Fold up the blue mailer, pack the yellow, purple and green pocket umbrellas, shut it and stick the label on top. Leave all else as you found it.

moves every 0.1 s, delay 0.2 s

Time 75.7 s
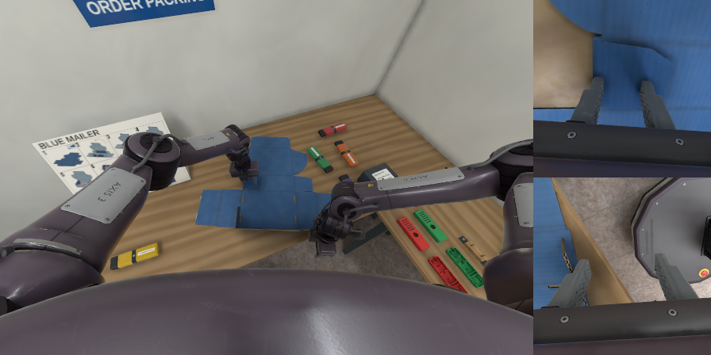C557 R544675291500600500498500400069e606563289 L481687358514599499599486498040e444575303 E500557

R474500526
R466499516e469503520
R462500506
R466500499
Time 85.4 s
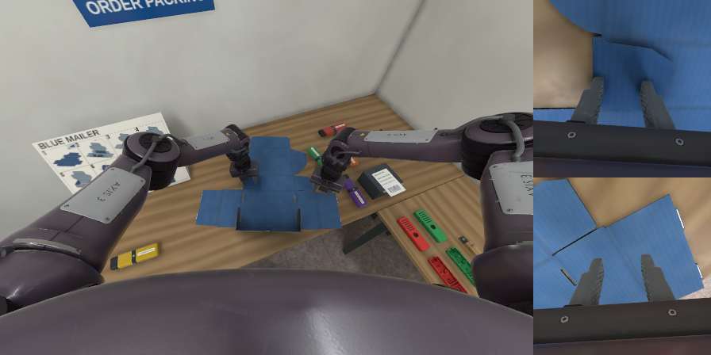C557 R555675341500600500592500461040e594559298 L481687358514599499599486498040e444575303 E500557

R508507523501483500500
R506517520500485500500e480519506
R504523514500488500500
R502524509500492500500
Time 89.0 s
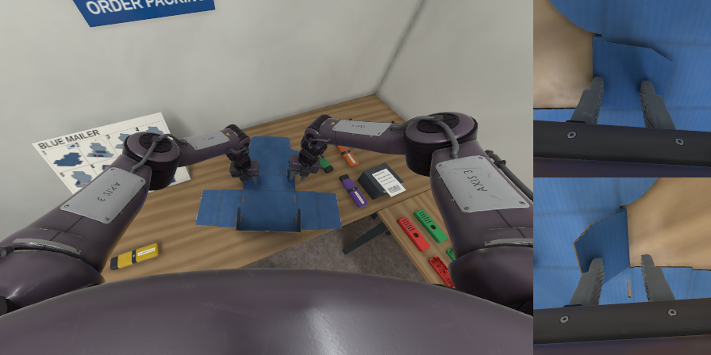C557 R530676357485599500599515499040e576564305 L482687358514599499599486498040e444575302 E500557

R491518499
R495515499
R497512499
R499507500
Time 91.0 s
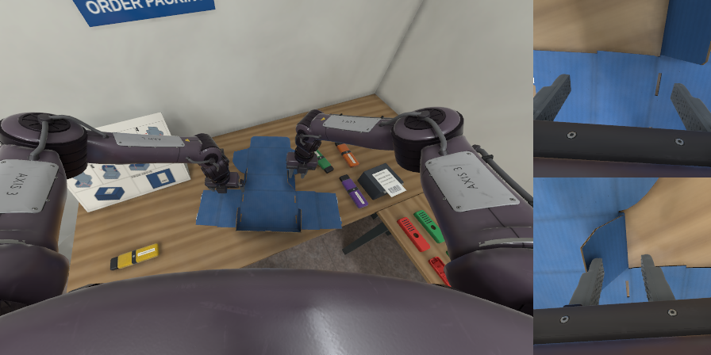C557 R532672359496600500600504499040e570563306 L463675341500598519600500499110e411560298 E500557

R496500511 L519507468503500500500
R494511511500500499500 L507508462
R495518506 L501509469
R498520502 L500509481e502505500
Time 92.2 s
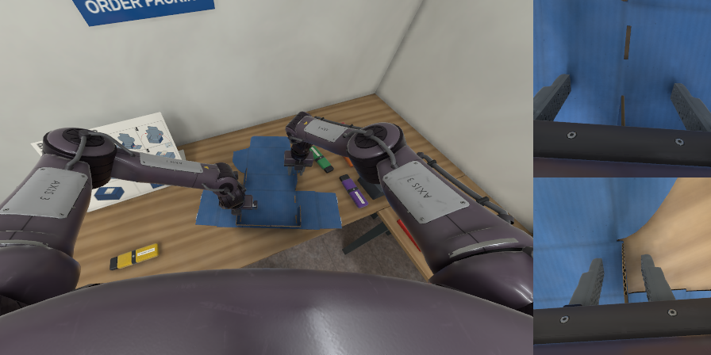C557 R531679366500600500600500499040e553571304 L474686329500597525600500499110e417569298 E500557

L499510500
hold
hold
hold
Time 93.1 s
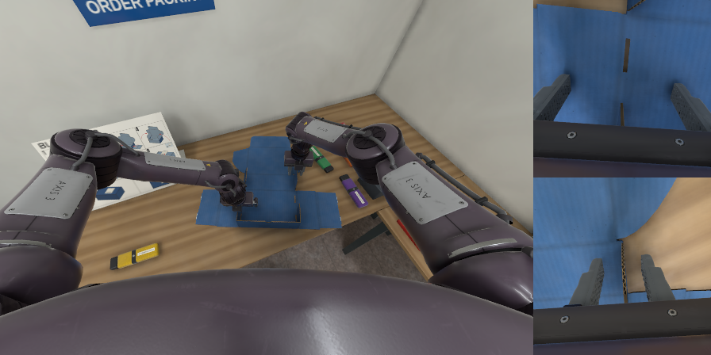C557 R531679366500600500600500499040e553571305 L474687332500597524600500499110e419570299 E500557

hold
R501500499500500500460
hold
R501499499
hold
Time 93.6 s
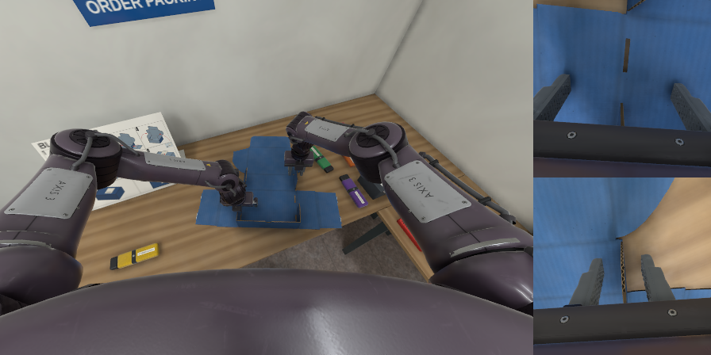C557 R532679366500600500600500499040e554571305 L474687332500597524600500499110e419570299 E500557

hold
hold
hold
hold
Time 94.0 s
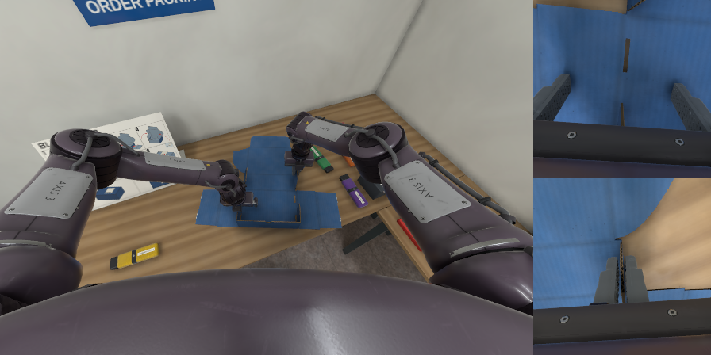C557 R532679366500600500600500499003e554571305 L474687332500597524600500499110e419570299 E500557

R501498496506500500500
R501494494512500500507e547490502
R501491493516499500500e551491497
R501491492517499500500
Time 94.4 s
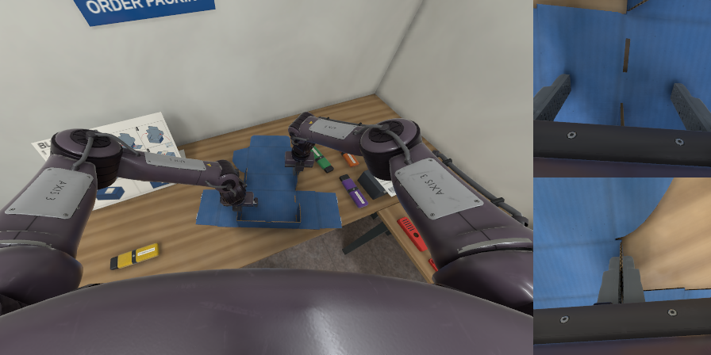C557 R532678366501600506600500498002e559569306 L474687332500597524600500499110e419570299 E500557

R500490491518500500500
R500491490518500499500
R500491490518499499500
R499491489517499500500
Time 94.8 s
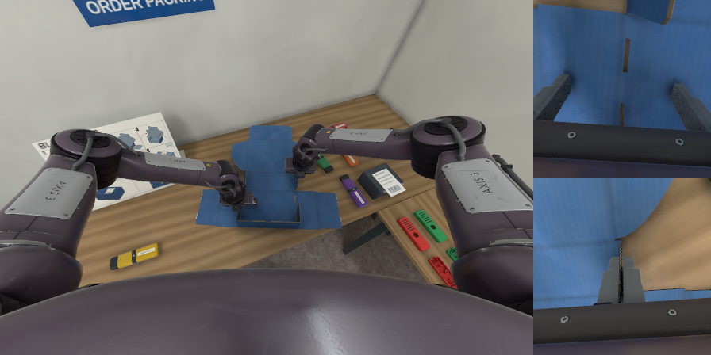C557 R532674362501595533600500498002e579565304 L474687332500597524600500498110e419570299 E500557

R499492486514500500507
R499493482509500500500
R498496478504499501500
R496498475
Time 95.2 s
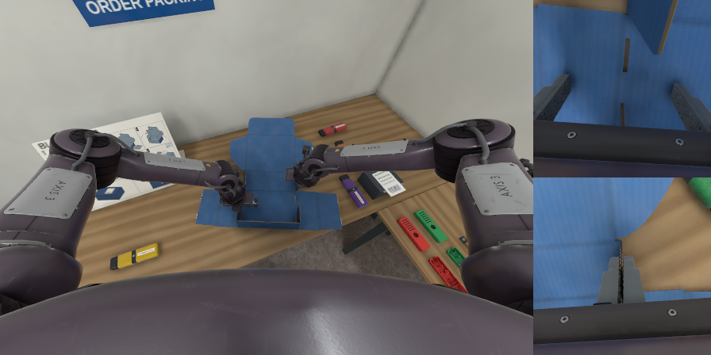C557 R532671358502584555600499498003e587564300 L474687331501597524600500497110e418570299 E500557

R496502473
R495504472498498500507
R495508472
R496512473
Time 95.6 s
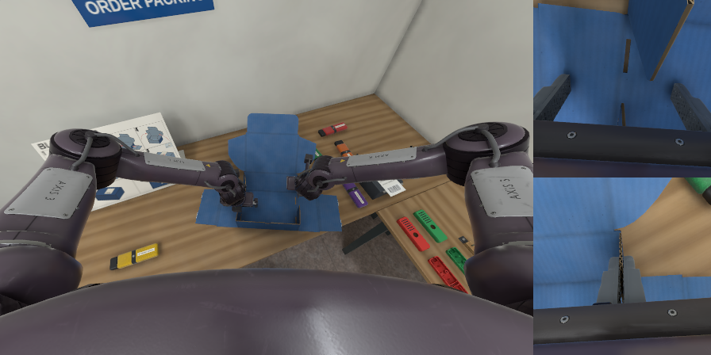C557 R532670350501581558600500497003e591564299 L474687331501597524600500497110e418570299 E500557

R496515475
R496517476e496506501
R496518478
R496517482
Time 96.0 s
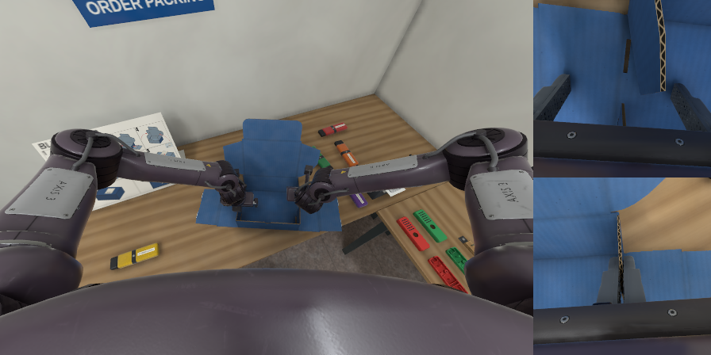C557 R532673340502581558600500497003e592566298 L474687332501597524600500497110e418570300 E500557

R497513488
hold
hold
hold
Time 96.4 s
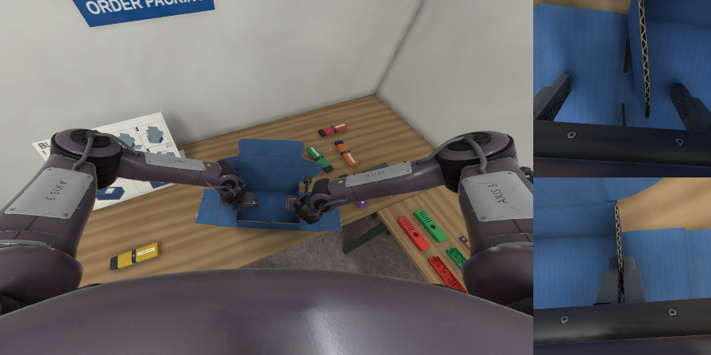C557 R532678335502582558600500498003e591568298 L474687332501597524600500497110e418570300 E500557

L498506499502499500460
L498503499502500500460
L498500499502501500460
L499499499502502500460
L500498499501501500460
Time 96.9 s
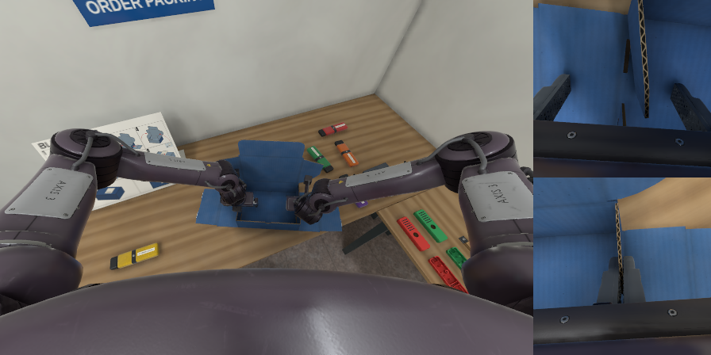C557 R532678335501582557600500498003e591568298 L474687332501597525600500497104e418570299 E500557

L500499499501500500460
L500500500501500500460
L499500500501500500460
L499500499501500500468
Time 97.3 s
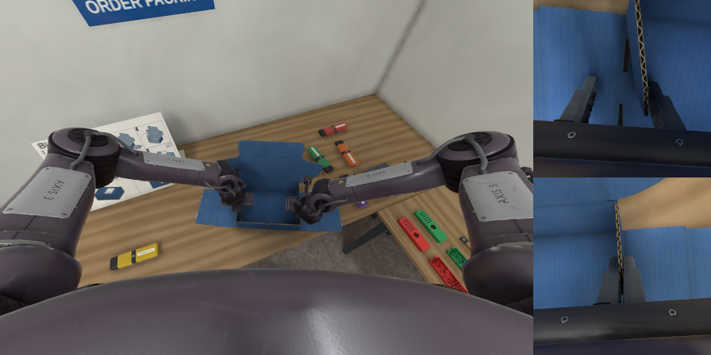C557 R532678334501582557600500498003e592568297 L474686331501597525600500496047e418569299 E500557

hold
hold
L500501500
L500502500
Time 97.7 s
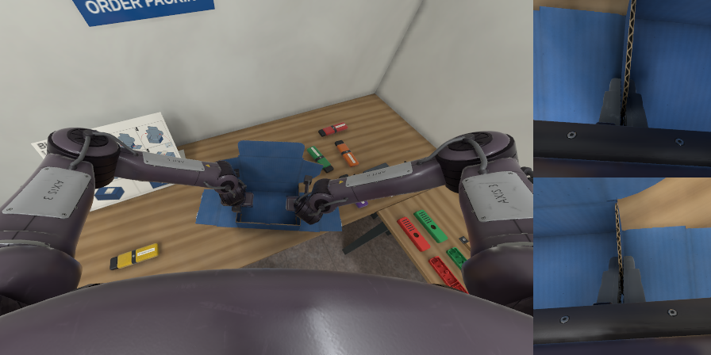C557 R532678334501582557600500498003e592568297 L474686331501597526600500496003e418569299 E500557

L500504500
L500506500
L500508500
hold
hold
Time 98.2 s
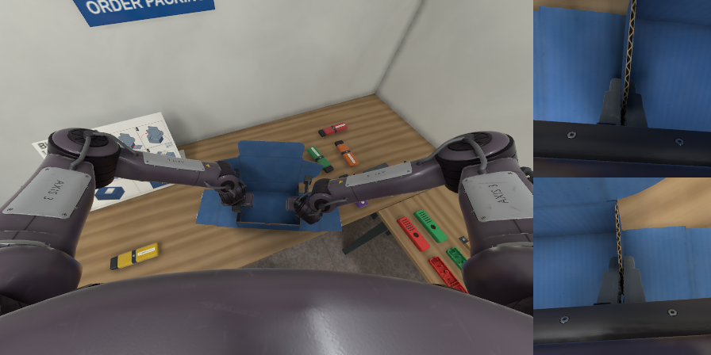C557 R532678335501582557600500498003e591568298 L474687332501597526600500496003e418570299 E500557

R498502498493500500511
R499501498487500501500
R499500499487500501500
R499498500490501501500
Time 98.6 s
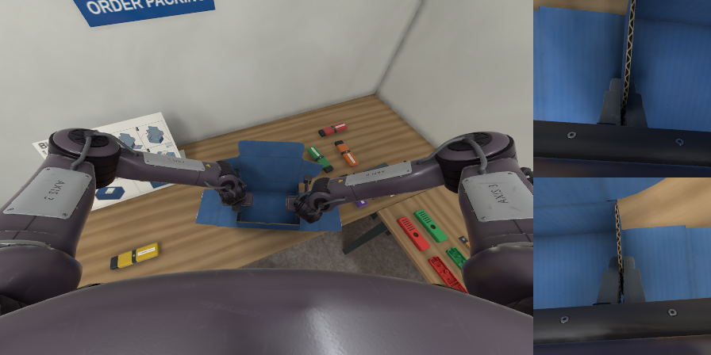C557 R532678335502584554600500497003e592568298 L474687332501597526600500496003e418570300 E500557

R500497500492501501500
R501496499494500500500
R500493499495500500500
R500488499495500500500
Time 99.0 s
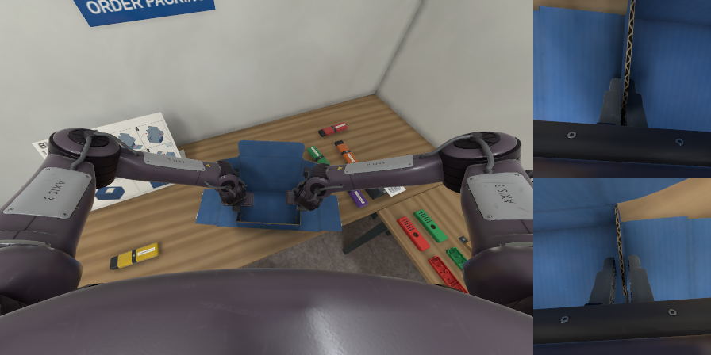C557 R532677335501592540600500496014e592568298 L474686332501597526600500496003e418570300 E500557

R500478497495500500500
R501469495496500500500
R507474494
R516485495498500500500
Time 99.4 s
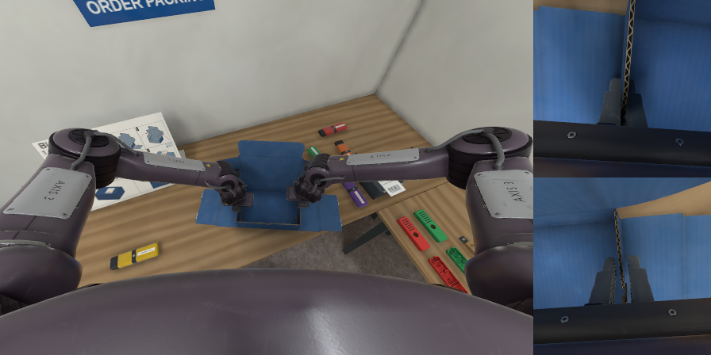C557 R532672334501594533600500496014e593564298 L474687332501597526600500496003e418570300 E500557

R530495493
R542501491498500500500e533491477
R550504490498501500500e535490472
R552505490498500500500e533492468
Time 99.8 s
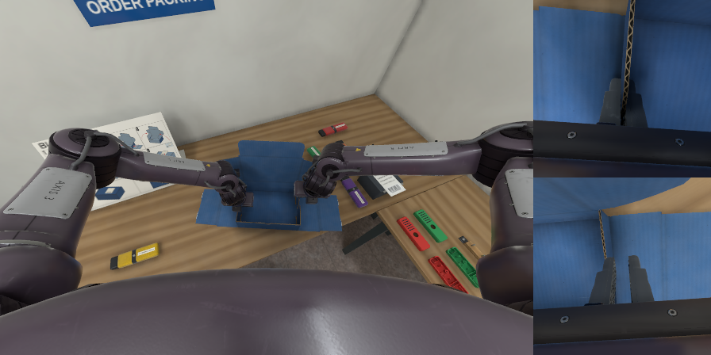C557 R540664331501595530600500496014e602559294 L475687332501597526600500496003e419570300 E500557

R551506489498500500500e532493466
R550507490e527494466
R542514492499500500500
R534522494
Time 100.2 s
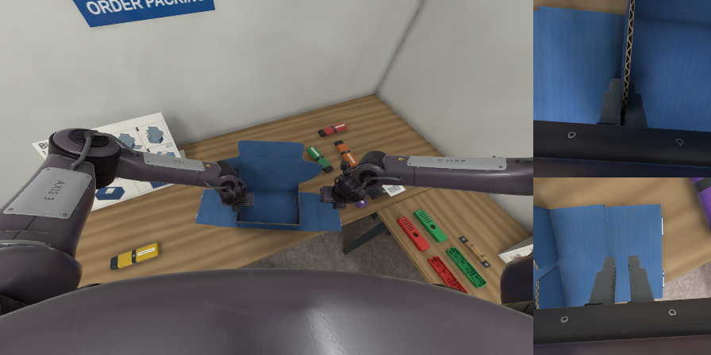C557 R562666327501596527600500496014e616556280 L474687332501597526600500496003e418570300 E500557

R523529496499500500500e503515491
R515531498
R509529499
R506523499
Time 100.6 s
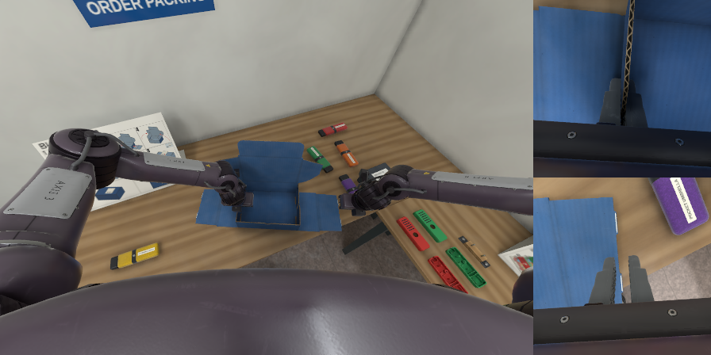C557 R577675324501597526600500496014e622558271 L474687332501597526600500496003e418570300 E500557

R503513499
hold
hold
hold
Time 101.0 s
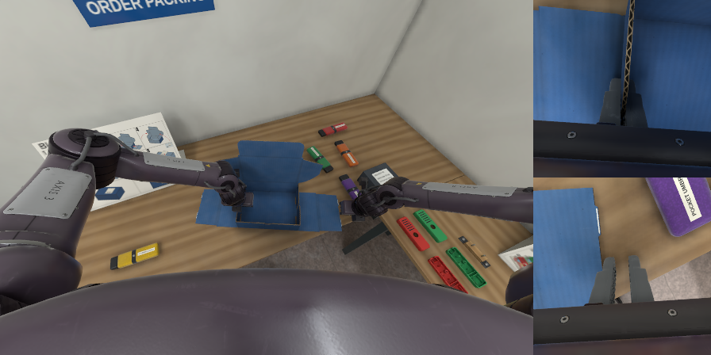C557 R581685324501597526600500496014e620563273 L474687332501597526600500496003e418570300 E500557

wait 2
R499499502
hold
R498500501
hold
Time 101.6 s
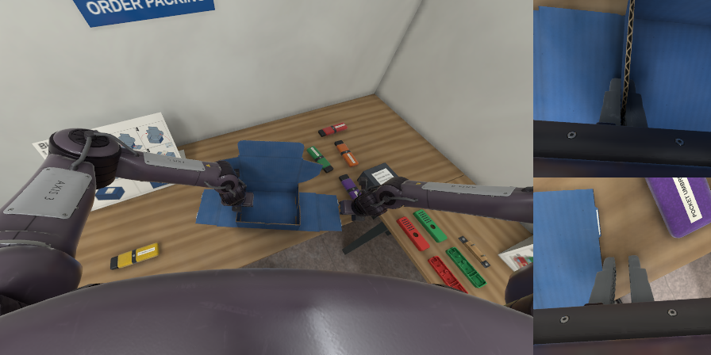C557 R581685325501597526600500496014e620563273 L474687332501597526600500496003e418570300 E500557

hold
R500505500
R500509500
R496507500
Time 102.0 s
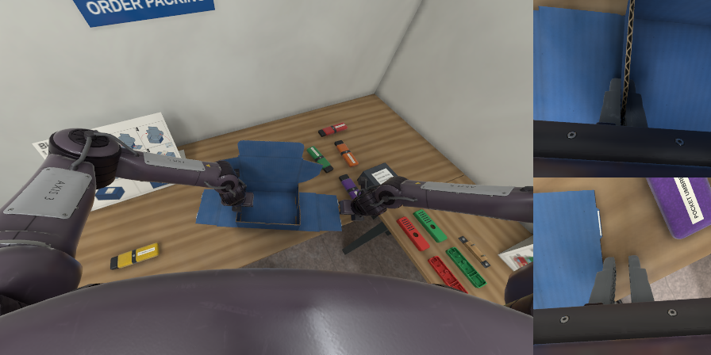C557 R580686325501597526600500496014e620563273 L474687332501597526600500496003e418570300 E500557

R493502500
R490501500
R490501500
R492501500
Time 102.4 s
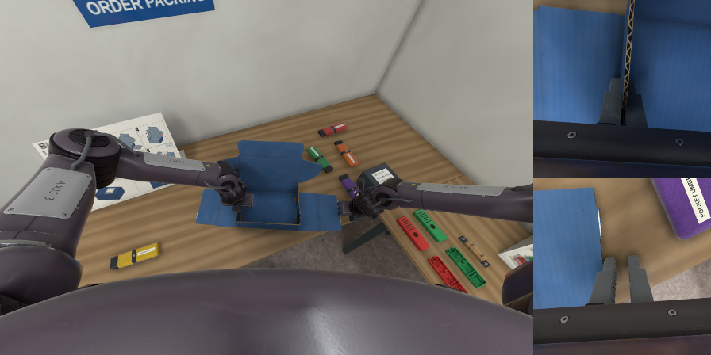C557 R579688325501597526600500496013e618564275 L474687332501597526600500496003e418570300 E500557

R494500500
R494494500500499504500
R493488500500499508500
R491483501501500513500
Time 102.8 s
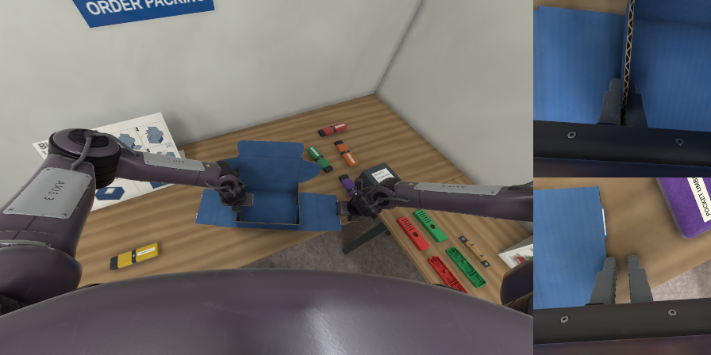C557 R578688325502597526600500496012e618565275 L474687332501597526600500496003e418570300 E500557

R489481501501500517500
R486480501501500519500
R484480502501499518500
R482483502501499513500
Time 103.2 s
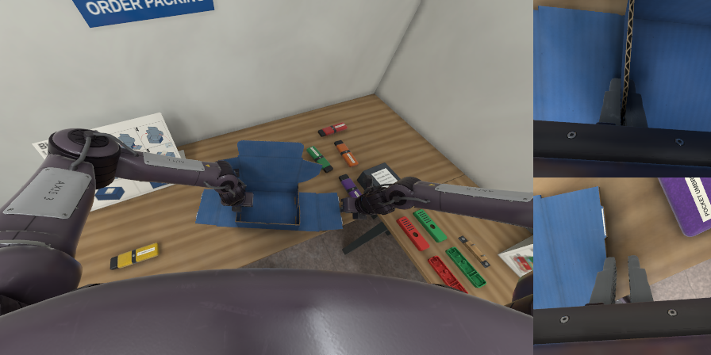C557 R577681325483595526598519495013e623561268 L474687332501597526600500496003e417570300 E500557

R480486502
R475491502501500499500
R473494502500500494500
R475491501500500494500e492499517
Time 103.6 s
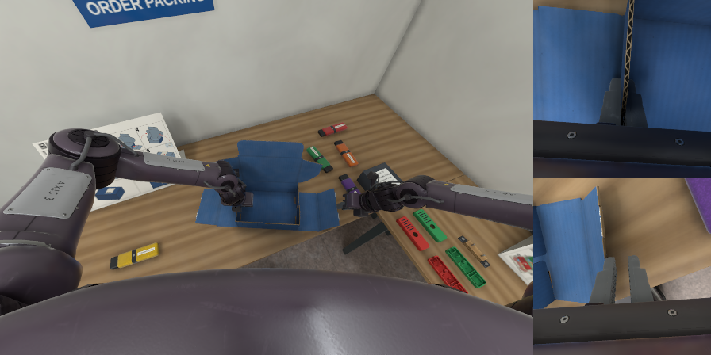C557 R570674325470592527595532496013e625559263 L474687332501597526600500496003e417570300 E500557

R478486501500500496500e494495514
R478482500500500499500
R477479501500500502500
R476480501500499504500
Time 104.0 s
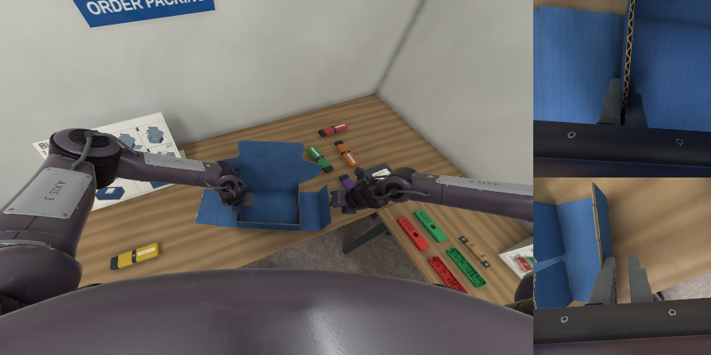C557 R561670325477593527597525496013e623558269 L474687332501597526600500496003e418570300 E500557

R479484501500499505500
R487491500500500504500
hold
hold
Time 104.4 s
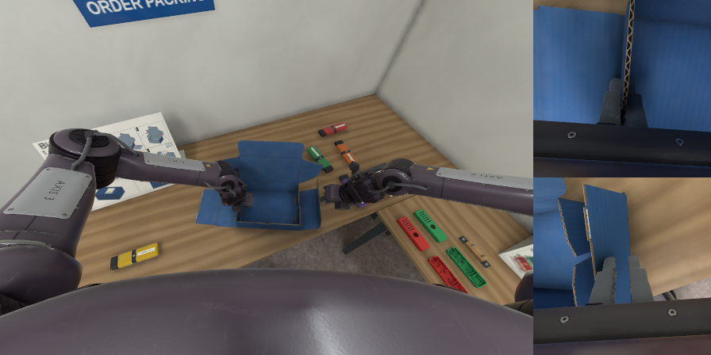C557 R552662326472592527595530496013e623557270 L474687332501597526600500496003e418570300 E500557

hold
R497501500500500504540
R496501500500500509540
R496501500500500510540
R494501500501500509540
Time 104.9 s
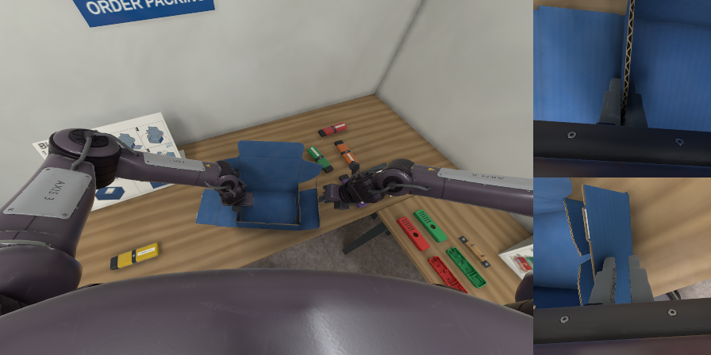C557 R552662326469591527594533496013e623557269 L474687332501597526600500496003e418570300 E500557

R489500500501500507540
R484500500500500506540
R477500501500500504540
R473501501500500503540
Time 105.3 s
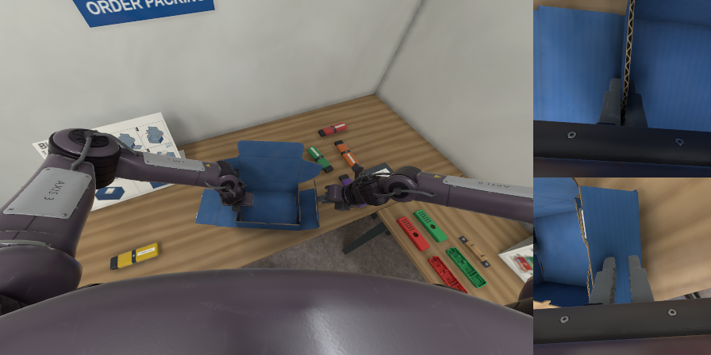C557 R549662326457586528589546496013e624558266 L474687332501597526600500496003e418570300 E500557

R472503501500499501528
R474506501
R474509500500500496500e484506524
R476511500499500492500
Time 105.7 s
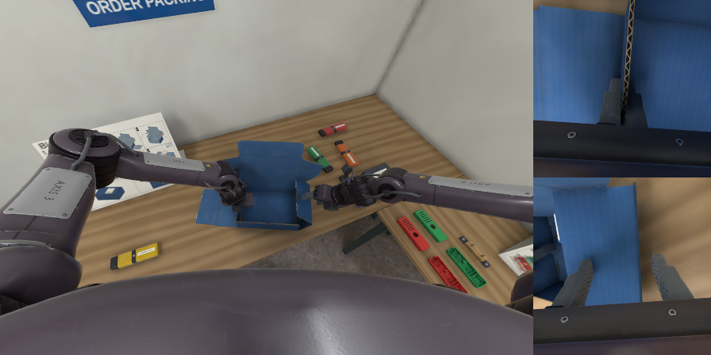C557 R539663326453584528587550496070e621561271 L474687332501597526600500496003e418570300 E500557

R480512500499500487500
R484512500499500484500
R488512500499500483500
R491512500499500482500
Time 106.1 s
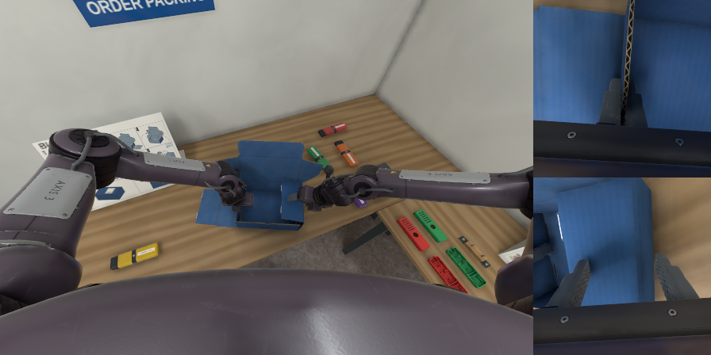C557 R529667327462588527591540496070e613564282 L474687332501597526600500496003e418570300 E500557

R493513501499500482500
R495515501499500483500
R498515501499500486500
R499513500500500490500
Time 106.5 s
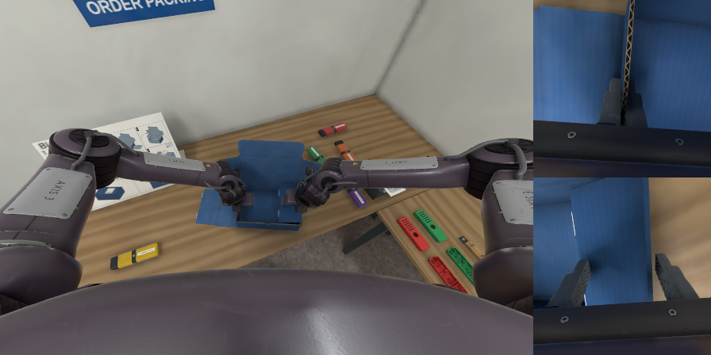C557 R525673327486595526599515496070e598567294 L474687332501597526600500496003e418570300 E500557

R500508499500500495500
R500503499
hold
hold
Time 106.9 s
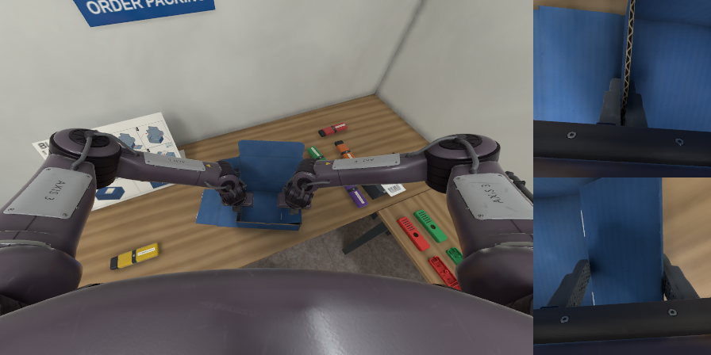C557 R524678327501597526600500496070e587571299 L475687332501597526600500496003e419570299 E500557

hold
hold
hold
R501501500
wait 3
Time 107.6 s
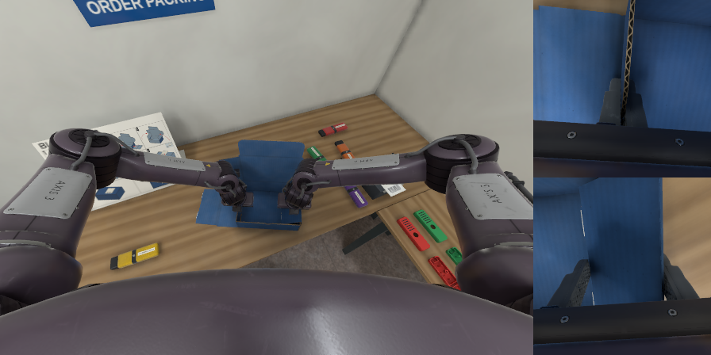C557 R524678327501597526600500496070e587571299 L474687332501597526600500496003e418570300 E500557

hold
R503503500500500500490
R505506500500500500490
R506508500500500500476
R505508500
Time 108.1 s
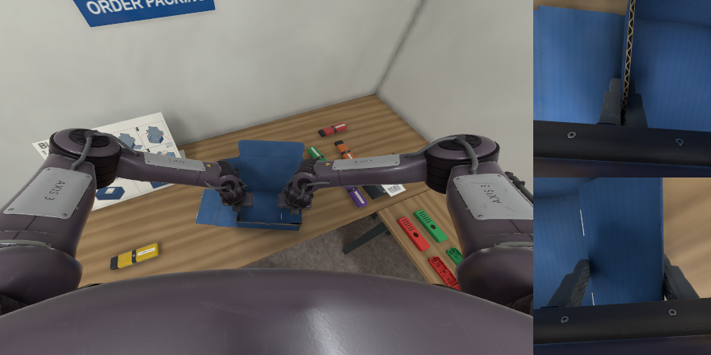C557 R525678327501597526600500496070e587571299 L475687332501597526600500496003e419570300 E500557

R506510499500500499500
R506509499
R505507499
hold
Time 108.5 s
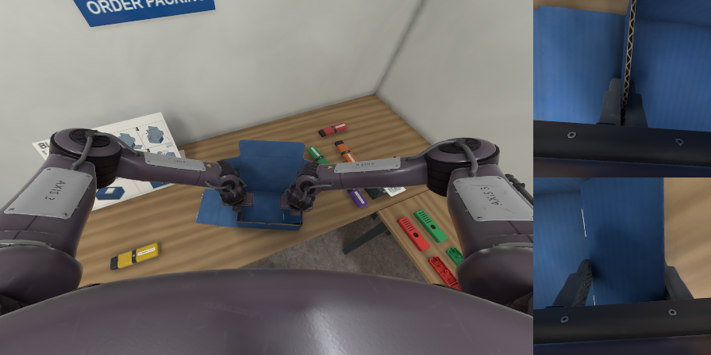C557 R526682327500597526600501496062e588572298 L475687332501597526600500496003e419570300 E500557

R500499500500500500497 L498508499
R500499500
hold
hold
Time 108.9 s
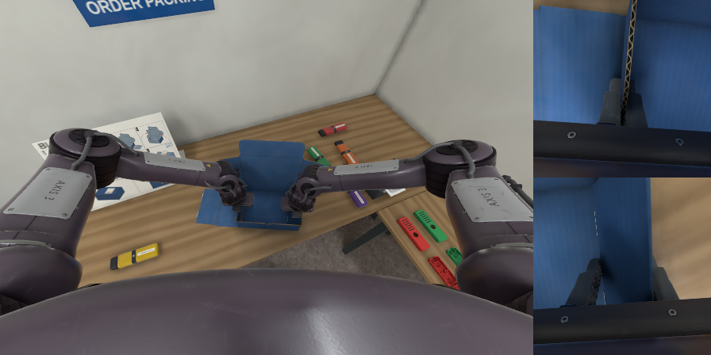C557 R527684326501597526600500496045e588573298 L474687332501597526600500496003e418570299 E500557

hold
R503499500500500500490
R508500499500500500490
R508499499500499501490
R511499499500499500490e506494499
